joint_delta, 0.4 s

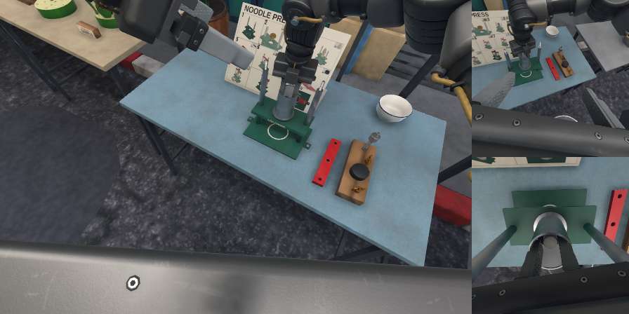R joints 103 2 -127 60 -64 29 -13, 647 -128 190, 0 -1 -100, -29 -96 1, 27. L joints 121 36 -70 138 -62 5 -30, 402 41 512, 38 -67 -64, -86 -50 1, 110. Torso joints 710. Base. Camera 119 4 670, 52 3 -85, 6 -100 0

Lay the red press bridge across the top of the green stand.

R551530539570475485529500 L500499500499500500500500 B500500500
